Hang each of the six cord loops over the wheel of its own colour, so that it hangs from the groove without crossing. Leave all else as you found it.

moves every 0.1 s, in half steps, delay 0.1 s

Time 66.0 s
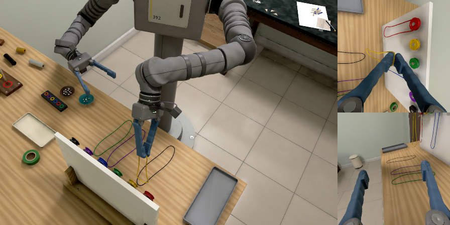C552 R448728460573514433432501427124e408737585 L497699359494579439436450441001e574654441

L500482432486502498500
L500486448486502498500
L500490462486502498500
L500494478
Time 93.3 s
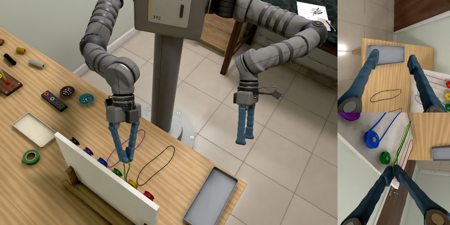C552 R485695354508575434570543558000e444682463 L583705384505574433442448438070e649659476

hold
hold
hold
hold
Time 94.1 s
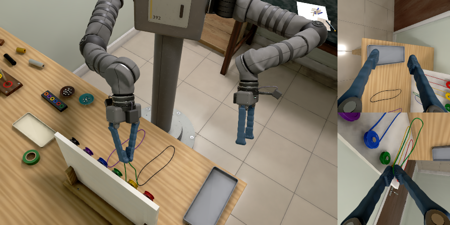C552 R485695354508575434570543558000e444682463 L583705384505574433442448438070e649659476

hold
hold
hold
hold
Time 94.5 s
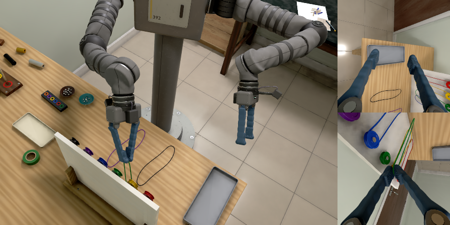C552 R485695354508575434570543557000e444682463 L583705384505574433442448438070e649659476

hold
hold
hold
hold
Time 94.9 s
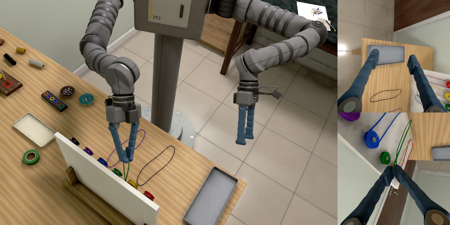C552 R485695354508575434570543557000e444682463 L583705384505574433442448438070e649659476

hold
hold
hold
hold
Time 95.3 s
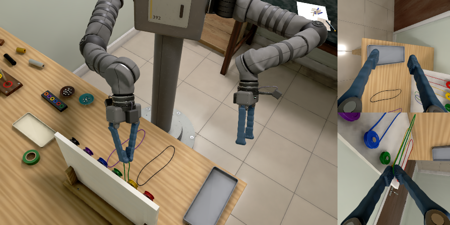C552 R485695354508575434570543558000e444682463 L583705384505574433442448438070e649659476

hold
hold
hold
hold
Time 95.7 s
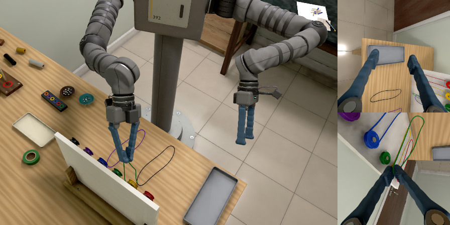C552 R485695354508575434570543558000e444682463 L583705384505574433442448438070e649659476

hold
hold
hold
hold
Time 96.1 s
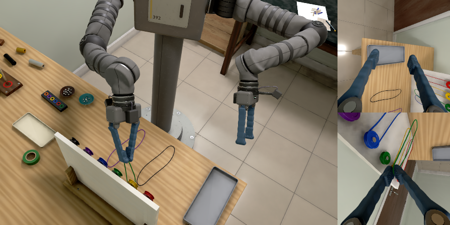C552 R485695354508575434570543558000e444682463 L583705384505574433442448438070e649659476

hold
hold
hold
hold
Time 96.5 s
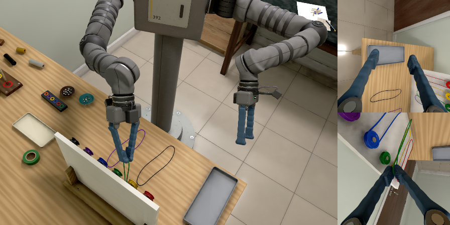C552 R485695354508575434570543558000e444682463 L583705384505574433442448438070e649659476

hold
hold
hold
hold
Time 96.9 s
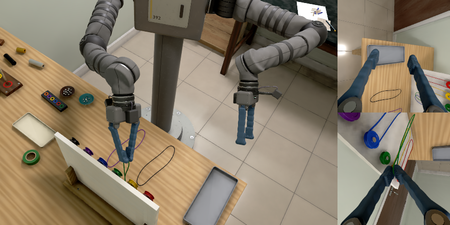C552 R485695354508575434570543557000e444682463 L583705384505574433442448438070e649659476

hold
hold
hold
hold
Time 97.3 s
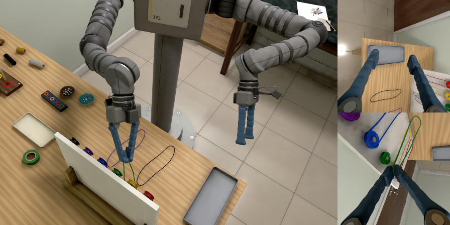C552 R485695354508575434570543558000e444682463 L583705384505574433442448438070e649659476

hold
hold
hold
hold
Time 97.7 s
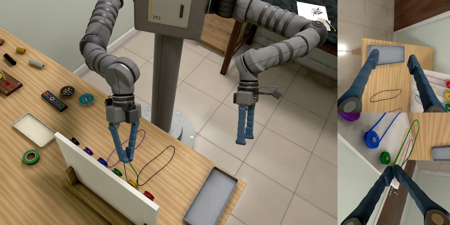C552 R485695354508575434570543558000e444682463 L583705384505574433442448438070e649659476

hold
R496500494502498500500
R492500486504498498500
R488500480506496496500
